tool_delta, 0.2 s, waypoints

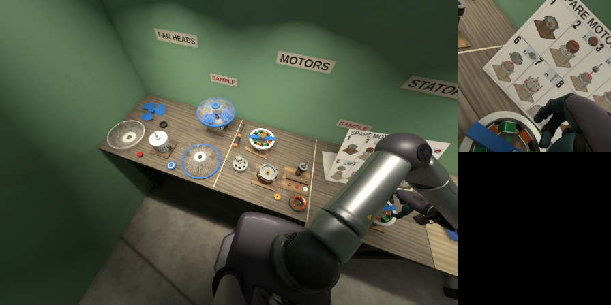R 684 730 183, 0 100 0, -3 0 100, 54, tips 18 6 123, 18 93 125, 4 58 111, -10 40 66, -21 39 59. Base. Camera 874, 0 85 52, 100 0 0

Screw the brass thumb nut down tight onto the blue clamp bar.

R500500500500500500542t498483500i506512499m502543514r500501499l500500500 B500500500
